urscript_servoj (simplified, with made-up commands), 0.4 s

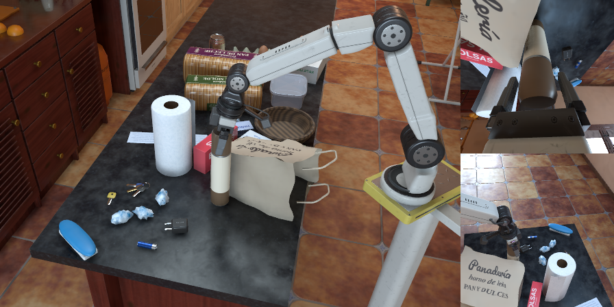R joints 39 22 99 2 48 -7, 497 -306 211, 18 -11 -98, 55 84 0, 68. Camera 1001 512 929, -43 -66 -62, -85 53 3
servoj([0.6781, 0.3773, 1.7222, 0.0314, 0.8325, -0.1156])
rq_move(2)

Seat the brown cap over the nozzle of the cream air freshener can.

servoj([0.6773, 0.3339, 1.7037, 0.0288, 0.8933, -0.1122])
